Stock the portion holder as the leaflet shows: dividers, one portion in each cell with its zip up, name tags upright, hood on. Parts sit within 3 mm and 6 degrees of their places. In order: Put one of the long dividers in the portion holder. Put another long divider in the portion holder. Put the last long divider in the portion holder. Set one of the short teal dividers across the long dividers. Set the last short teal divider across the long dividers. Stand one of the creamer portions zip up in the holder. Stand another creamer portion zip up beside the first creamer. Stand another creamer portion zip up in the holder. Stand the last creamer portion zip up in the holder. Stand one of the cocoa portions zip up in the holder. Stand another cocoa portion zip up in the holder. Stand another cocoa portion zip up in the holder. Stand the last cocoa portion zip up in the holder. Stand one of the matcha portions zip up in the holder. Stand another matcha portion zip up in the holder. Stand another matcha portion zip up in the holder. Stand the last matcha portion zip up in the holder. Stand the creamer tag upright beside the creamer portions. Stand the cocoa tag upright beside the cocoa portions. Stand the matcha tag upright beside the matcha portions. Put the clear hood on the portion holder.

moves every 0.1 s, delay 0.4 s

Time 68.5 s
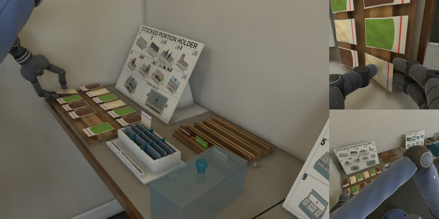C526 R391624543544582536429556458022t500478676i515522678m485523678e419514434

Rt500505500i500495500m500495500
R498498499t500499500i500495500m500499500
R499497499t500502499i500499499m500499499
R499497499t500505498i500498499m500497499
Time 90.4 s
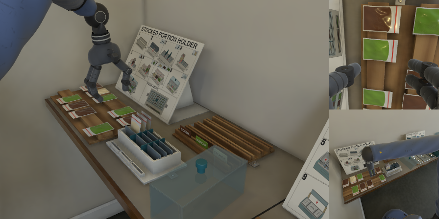C526 R450611509510599505417511445082t500447677i515551678m485551678e445506396

R477508541
R477508540500500501500e479513540
R477508540
R478508538
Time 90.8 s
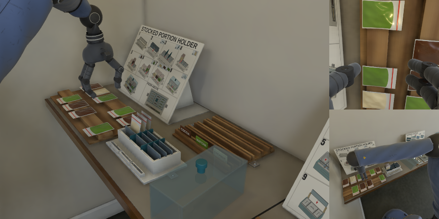C526 R440614527508600504417509445082t500447677i515551678m485551678e438511414

R486505523500499500500
R495501507
R500498499501500500500
hold
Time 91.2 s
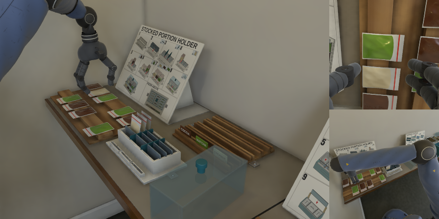C526 R430618544506600503417507445082t500447677i515551678m485551678e427516431

R499500499
R499506499
R498512498501500501500
R499513499
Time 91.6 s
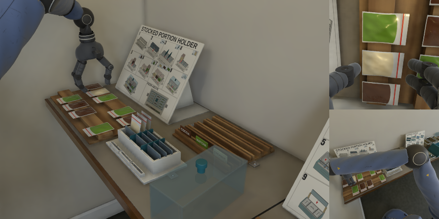C526 R428619548506600503417507445082t500447677i515551678m485551678e426517433

R500510499
R499507499
R499503500t500501500i500499500m500499500
Rt500504500i500497500m500497500
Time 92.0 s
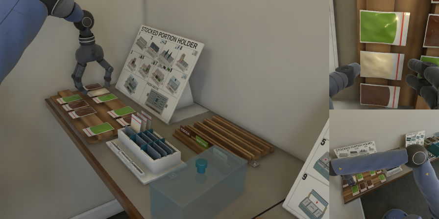C526 R428623548505600504417507445082t500447677i515551678m485551678e429520432

R501500501t500506500i500496500m500496500
R502499501500500499500i500496500
R501499501t500506500i500496500m500496500
R501499501t500506500i500496500m500496500
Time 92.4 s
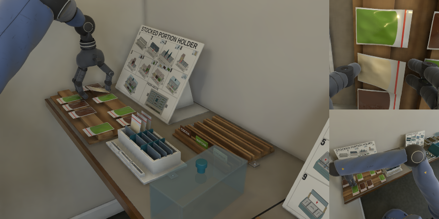C526 R428626548505600504417507445082t500447677i515551678m485551678e430521433

R501499501501500499500i500496500m500496500
R501499501t500506499i500496500m500496500
R501498500501500498500t500505499i500496500m500496500
R501498501502500497500t500505500i500496500m500496500
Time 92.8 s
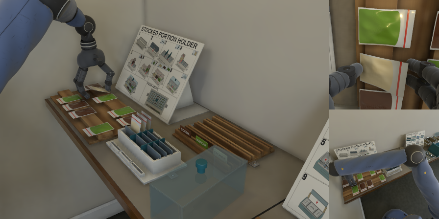C526 R429626549506600504417508445073t500451677i515547678m485547678e430521433

R500497500504500495500t500505500i500496500m500496500
R497495498507501489500t500505500i500495500m500495500
R493492495510501484500t500506499i500494499m500494499e491481485
R491492494511500482500t500504500i500495500m500495500e487479486
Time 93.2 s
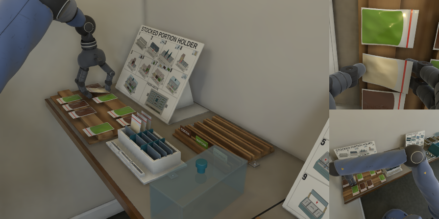C526 R430626549509599506417510445063t500457676i515542678m485542678e430520433

R491492495511500483500t500504500i500495500m500495500e486482490
R493495496509500486500t500503501i500496501m500496501e486487494
R494497496507500489500t500504500i500496500m500496500
R495499496504500493500t500504500i500495500m500495500
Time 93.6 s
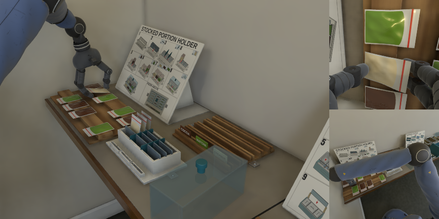C526 R429624548526595517420531448051t500463676i515537678m485536678e426513427

R496500497t500504500i500495500m500495500
R497501498t500504500i500495500m500495500
R497501498t500508500i500492500m500495500
R496501498t500504500i500495500m500495500
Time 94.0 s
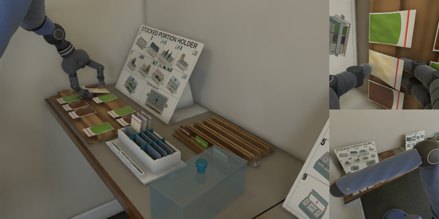C526 R426622547543585529429552453042t500467676i515532678m485532678e421508425

R496501498t500504500i500495500m500495500
R497501498t500504500i500495500m500495500
R497500498i500495500m500495500
R497500498t500504500i500495500m500495500
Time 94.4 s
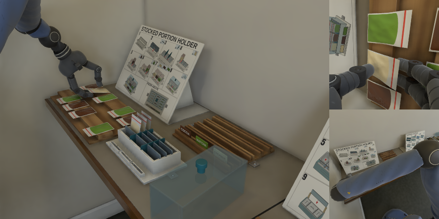C526 R425623546544585529429553454029t500474676i515525678m485526678e421508425

R497500498t500504500i500495500m500495500
R497500499t500504500i500495500m500495500
R498498499t500504500i500495500m500495500
Rt500504501i500495500m500495500
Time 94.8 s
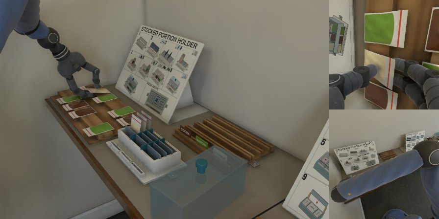C526 R424624545544585529429553453019t500478676i515519678m485520678e421508425

R499497500500500501500t500499500i500495500m500495500
R500495501t500501500i500499500m500499500
R502493501t500504498i500497498m500498498
R503489502499500501500t500508497i500497498m500497498
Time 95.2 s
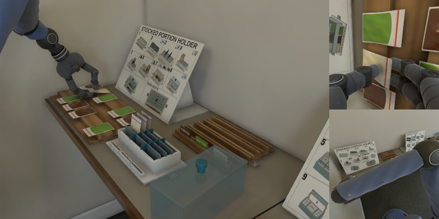C526 R424624545544585529429553454010t500482676i515515678m485515678e421508425

R505486503499500502500t500509497i500495498m500495498
R507485505498500503500t500506497
R509483506498500504500t500505498i500495498m500495498
R506476504496500507500e501498498
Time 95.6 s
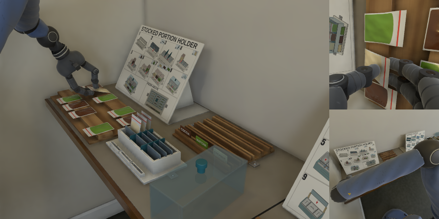C526 R424622545543585529429552453008t500482677i515512678m485513678e421508425

R503471501494500509500m500496499
R500479500496500507500i500497499
R499493500
R499500500499500500500m500497499
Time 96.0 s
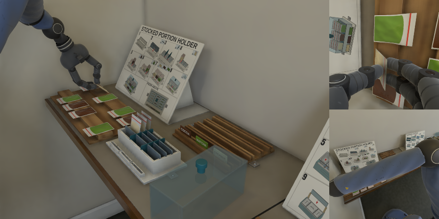C526 R428615548538589526426546452001t500487675i515510677m485510677e422507423

hold
hold
R508493479499500501500
R517488459498500503500
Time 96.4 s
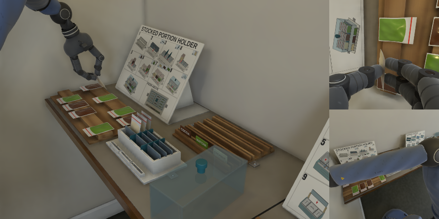C526 R428609548531593521422538450000t500487675i515510677m485509677e422506423

R522484449499500504500e529488454
R521485449498500504500e525489453
R520486450497500504500e523491455
R519486451497500504500e521494456
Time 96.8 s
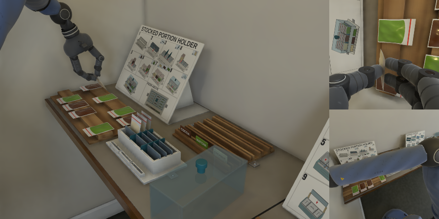C526 R430607542531593520422536449000t500487675i515510677m485509677e427504415

R520486452497500504500e519495456
R520486451497500504500e517495456
R520485451497500504500e515496456
R520486451497500504500e513497457
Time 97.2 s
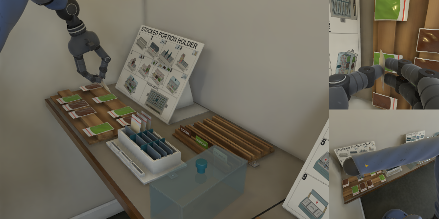C526 R440602521525595518420531448000t500487675i515510677m485509677e437499394

R520487451496500504500e511498458
R520486452496500504500e509498458
R519487452497500504500e507500458
R520489451496501505500e507501459
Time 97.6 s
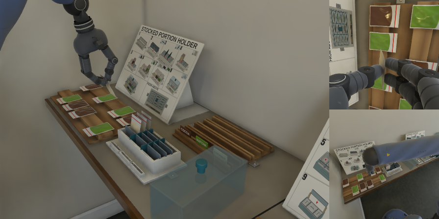C526 R449596499520597515419525447000t500487675i515510677m485509677e444497374

R521493451495501506500e507503463
R521499451495500507500e508506466
R520518452494500508500e516513469
R518533456495500507500e521518474
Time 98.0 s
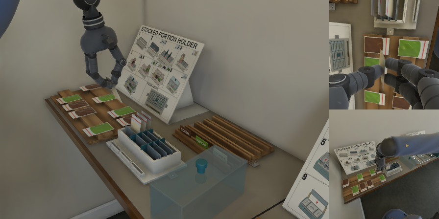C526 R458591478514598511418518446000t500487675i515510677m485509677e448497354

R512523473496500504500
R503503489
R498493499499500500500
hold
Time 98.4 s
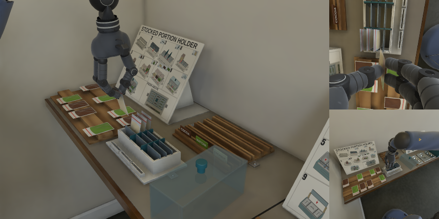C526 R467595457503600505416505446000t500487675i515510677m485509677e454502340

hold
hold
R498504502499500500500
R498509503
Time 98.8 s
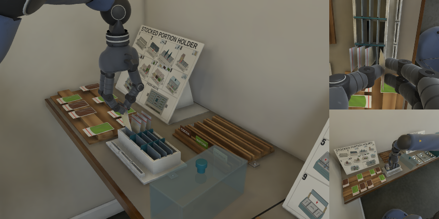C526 R469598452500600503416502445000t500487675i515510677m485509677e454503338

R500511501
R501512499
R501515499
R500518501
